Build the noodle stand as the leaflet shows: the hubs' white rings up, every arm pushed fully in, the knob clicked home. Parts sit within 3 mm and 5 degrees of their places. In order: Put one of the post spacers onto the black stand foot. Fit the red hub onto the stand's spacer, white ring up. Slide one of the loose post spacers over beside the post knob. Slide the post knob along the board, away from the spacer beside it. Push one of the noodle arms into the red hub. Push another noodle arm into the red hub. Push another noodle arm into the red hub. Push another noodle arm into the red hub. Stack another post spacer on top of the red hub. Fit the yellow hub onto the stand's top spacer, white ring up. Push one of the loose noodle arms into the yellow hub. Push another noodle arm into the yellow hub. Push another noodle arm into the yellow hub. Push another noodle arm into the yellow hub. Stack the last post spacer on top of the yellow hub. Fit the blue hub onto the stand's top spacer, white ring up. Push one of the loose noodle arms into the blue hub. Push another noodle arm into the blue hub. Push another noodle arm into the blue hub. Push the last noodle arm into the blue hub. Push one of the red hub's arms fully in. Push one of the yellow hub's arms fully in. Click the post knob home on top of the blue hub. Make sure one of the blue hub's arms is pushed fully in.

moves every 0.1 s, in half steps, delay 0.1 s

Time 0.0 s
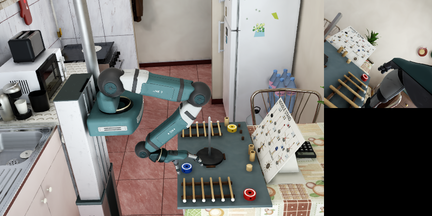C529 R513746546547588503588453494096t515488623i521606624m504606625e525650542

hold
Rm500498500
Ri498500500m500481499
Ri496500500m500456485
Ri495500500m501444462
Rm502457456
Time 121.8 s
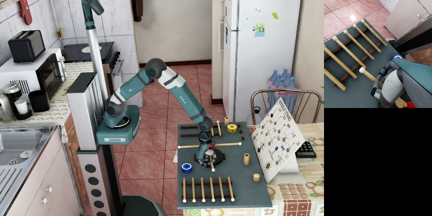C529 R545775584560580497420560504000t518536605i519554608m506544563e482648609

hold
Rt503520488i505479482m500501500
R500500500
hold
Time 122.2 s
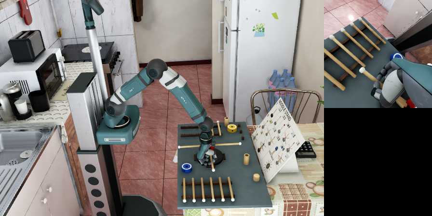C529 R545775585560580496420560506000t518536605i519554608m506545563e483649610

hold
R500500504
R502498510500502500500
R502498514
R502498514500502500500
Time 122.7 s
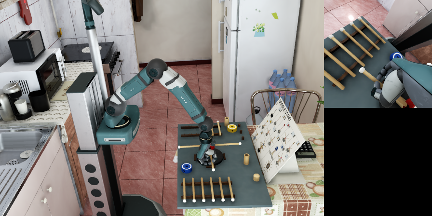C529 R545775586560580496420560506000t518536605i519554608m506545563e483649610

R501496512
R499494506
R499492506
R498492508
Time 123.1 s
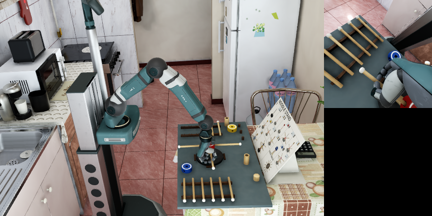C529 R545775588560580495420560507000t518536606i519554608m506545563e483648611

R499494511500502500500
R500496513
R500496513500500500500
R500496513
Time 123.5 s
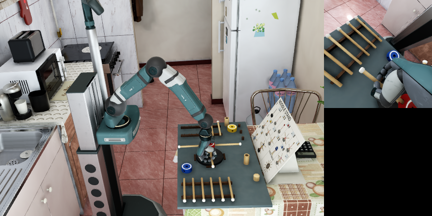C529 R545773590560580494420560508000t518536605i519554608m506545563e482647612

R500498513
R500498513
R500498513
R500498513
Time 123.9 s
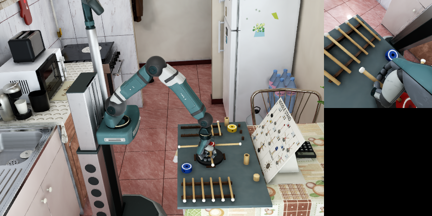C529 R545773591560580494420560508000t518536605i519554608m506545563e482647613

R500500513
hold
R500500504t501520489i505479481
R500498496t502522486i505480484
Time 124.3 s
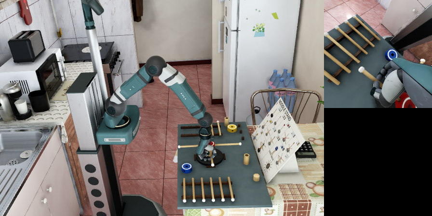C529 R545773592560580495420560507000t519536605i519553608m506545563e482647614

R499498493
R499500493
hold
R500500496
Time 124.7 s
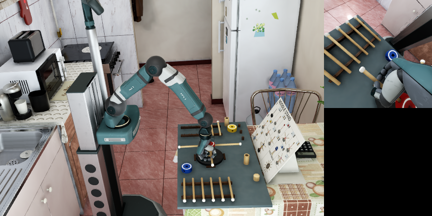C529 R545773591560580495420560507000t518536605i519554608m506545563e482647613

hold
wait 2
R500496500
R500494500500498500500t503516490i504484488
R501496503t501506497i501494497
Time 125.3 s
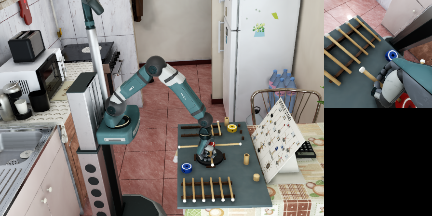C529 R545772591560580495420560507000t518536605i519554608m506545563e482647613

Rt500499500i500501500
Rt500497501i500503500
Rt500495500i500505499
Rt499491500i498512499m500499505
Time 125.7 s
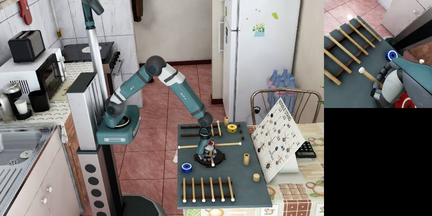C529 R545772591560580495420560507002t518534606i519556609m506545563e482646613

Rt500492502i499510499m500500506
Rt500497500i499506500m500500506
Rt500501500m500500506
Rm500499505
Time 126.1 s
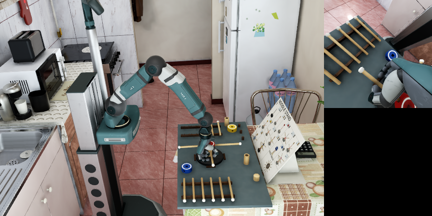C529 R545772591560580495420560507014t518527607i517566608m506545569e482646613

Rm500499504
hold
R498498499
R491486500
R481476502
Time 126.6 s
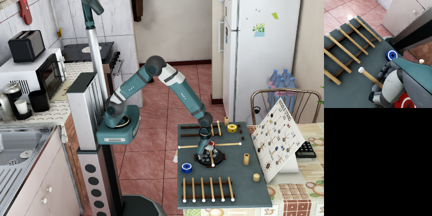C529 R545772591560580495420560507012t517528606i517566608m506544574e482646613

R478472504
R480474503500502500500
R488486501
hold
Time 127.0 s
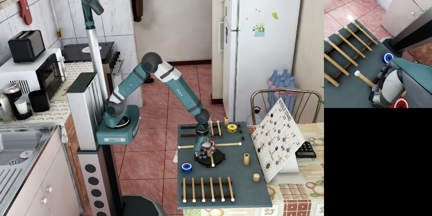C529 R541767592560580495420560507012t517528606i517566608m506544574e477642614

hold
R500500500
hold
Rt501498504i499503506
Rt501487514i498516515
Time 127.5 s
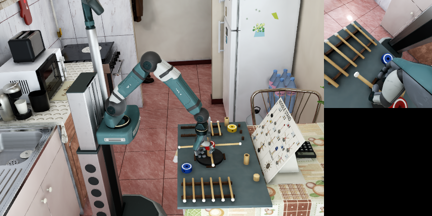C529 R541766592560580495420560507012t517528606i517566608m506544574e476641615

Rt501472517i497530516
Rt498467513i499534509
Rt499472504
Rt497485499i501510498
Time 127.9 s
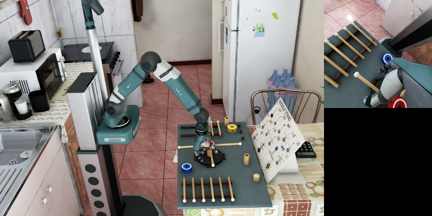C529 R541766592560580495420560507059t517498625i514601625m506544574e477641615

Rt498493498
hold
hold
R498478495498482495500t500515501i500490500
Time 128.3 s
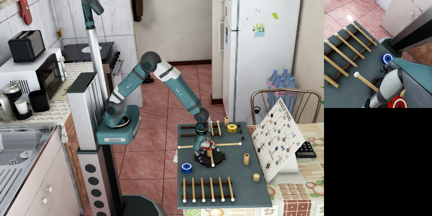C529 R541766592560580495420560507070t515488623i515602625m506544574e477641615

R499456488496464491500t500517501i500489500
R504442484493444487500t500515501i500489500
R516444486488432485500t500512500i500490500
R533458488483426480500t500514500i500488500
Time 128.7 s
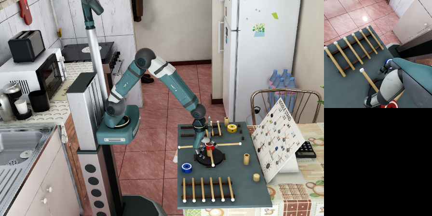C529 R542757590565576511427565481048t515504624i515590625m506544574e471637615

R550476494478426477500i500488500
R562496498473428477500t500504500i500496500
R572506501469428477500t500502500i500496500
R577514504467430476500t500499500i500498500
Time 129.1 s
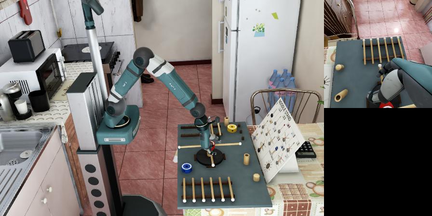C529 R553753590564569534459568438031t515515624i515579626m506544574e469635615

R578518506463432476500t500504499i500494499m500500499
R578524506460434477500t500501500i500498500m500500501
R573528506456436480500t500505500i500495500m500500499
R569536506453436482500t500500501i500502500m500500501
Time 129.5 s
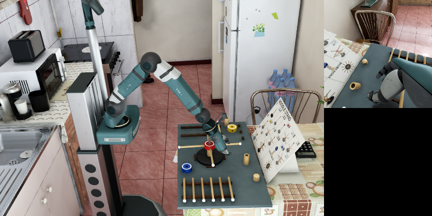C529 R568757591555571545507549413027t515517624i515575625m506544574e477642613

R560544506450440483500i500502500
R546558503449444485500
R534568504450450488500t500499500
R527562509462462491500
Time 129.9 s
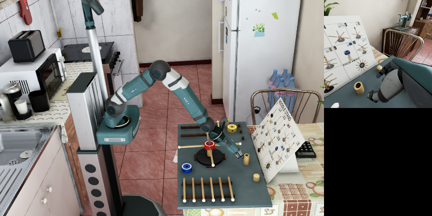C529 R579765592545579541545519413027t515517625i515576625m506544574e486652612

R524546515476476494500
R515524510490488497500
R505508503
R500502500500500500500
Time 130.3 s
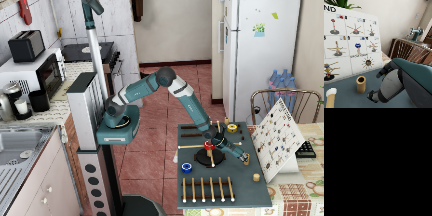C529 R584775594541585533562500422028t515517625i515576625m506544574e493660612

hold
hold
R517512515500498500500
R534522531500494500500
R540526536500492500500
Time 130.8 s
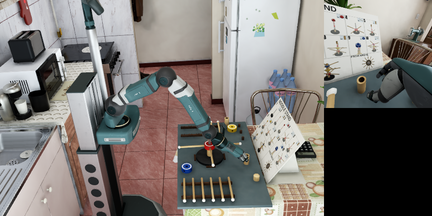C529 R584776594541585533563500422028t515517625i515576625m506544574e494662612

R534522531500494500500t500506500i500495500
R520512517
Rt500506500i500495500
Rt500505500i500495500
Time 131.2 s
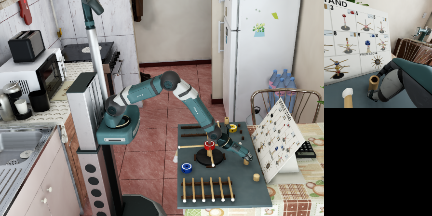C529 R591781601539585535566500425023t515521625i515573625m506544574e498668614

Rt500505500i500495500
Rt500505500i500495500
Rt500506500i500495500
Rt500506500i500495500
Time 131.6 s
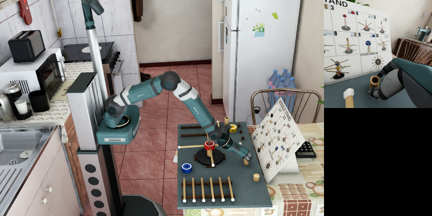C529 R591781601539585535566500425015t515526625i515568625m506544574e498668614

Rt500504499i500496499
Rt500507498i501493498m500500497
Rt501510496i502489496
Rm500500497
Rt501512497i501489497m500500497
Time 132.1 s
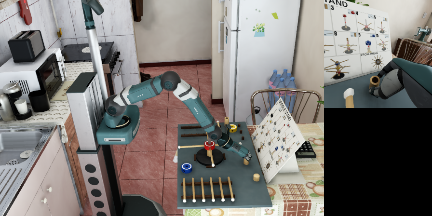C529 R591781601539585535566500425012t515528625i515566625m506544573e498668614

Rm500500497
Rm500500497
hold
Rm500500497
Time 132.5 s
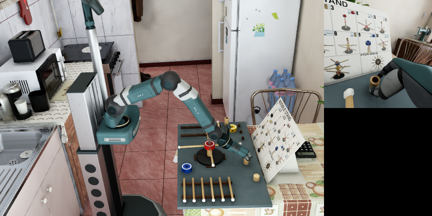C529 R591781601539585535566500425011t515529624i515566625m507544569e498668614

hold
R497496501
R491476504496496503500m500500497
R480450508494492508500
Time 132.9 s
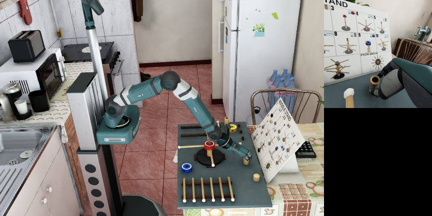C529 R591781601539585535566500425011t515529624i515566625m507544566e498667614

R462422517489484517500
R448406523486480522500t500511497m500501498
R442396526490480520500
R439392527494488515500
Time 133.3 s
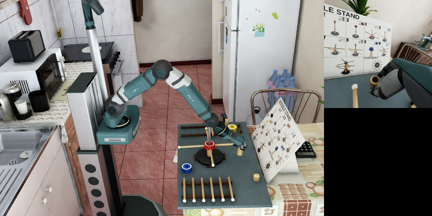C529 R582764605525591532575502433012t515529624i515566625m507545563e489653617

R437390526500496509500
R438392524506504501500
R441392523512514495500
R441392523516520490500
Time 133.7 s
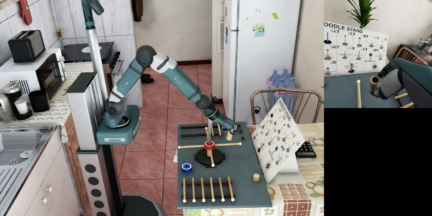C529 R570744609521592532576505435012t515529624i515566625m507545562e471636622

R436392523518520487500
R433394526514518485500
R429406529506506488500
R429422529498498490500
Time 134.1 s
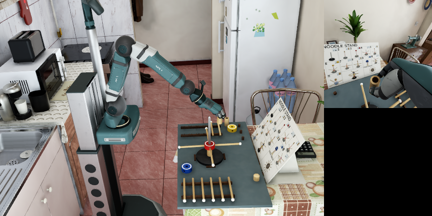C529 R555719614536585539566506425012t515529624i515566625m507545562e448624627

R441454523495494493500
R460484517493492496500
R482500509
hold
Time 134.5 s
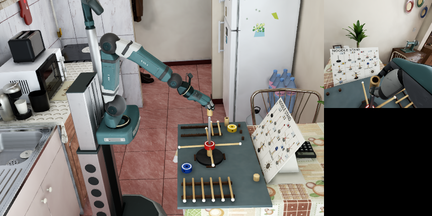C529 R545711618538585537569500428012t515529624i515566625m507545562e430621631

hold
hold
hold
R500516500
R497532501
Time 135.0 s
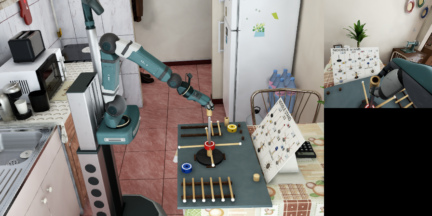C529 R544711618538585537570500428012t515529624i515566625m507545562e429621631

R498546499
R500556500501500498500
R500578500
R500596500
